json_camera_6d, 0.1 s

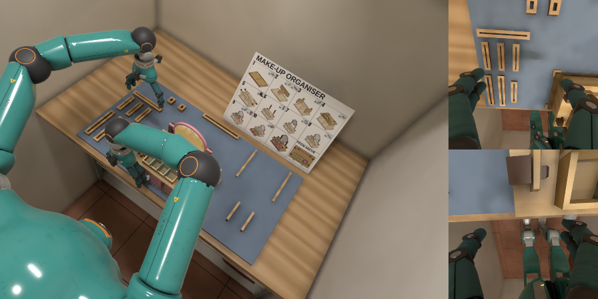R -328 72 1025, -18 52 83, 81 56 -17, 118, tips 0 -68 146, 12 67 147, -12 67 146. L -277 -195 1086, -18 52 83, 82 55 -17, 118, tips 0 68 145, 12 -67 147, -12 -67 147. Base. Camera 1020, 17 -52 -84
{"right": {"position": [-0.328, 0.072, 1.025], "rotation": [0.551, -0.648, 0.527, 0.814, 0.556, -0.167], "gripper": 0.118, "thumb": [0.000, -0.068, 0.146], "index": [0.012, 0.067, 0.147], "middle": [-0.012, 0.067, 0.146]}, "left": {"position": [-0.277, -0.195, 1.086], "rotation": [0.547, -0.649, 0.529, 0.817, 0.552, -0.167], "gripper": 0.118, "thumb": [0.000, 0.068, 0.145], "index": [0.012, -0.067, 0.147], "middle": [-0.012, -0.067, 0.147]}, "base": [0.000, 0.000, 0.000]}

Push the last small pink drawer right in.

{"right": {"position": [-0.324, 0.067, 1.029], "rotation": [0.550, -0.650, 0.525, 0.815, 0.556, -0.166], "gripper": 0.118, "thumb": [0.000, -0.068, 0.146], "index": [0.012, 0.067, 0.147], "middle": [-0.012, 0.068, 0.146]}, "left": {"position": [-0.277, -0.195, 1.086], "rotation": [0.547, -0.649, 0.529, 0.817, 0.552, -0.167], "gripper": 0.118, "thumb": [0.000, 0.069, 0.145], "index": [0.012, -0.067, 0.147], "middle": [-0.012, -0.067, 0.147]}, "base": [0.000, 0.000, 0.000]}
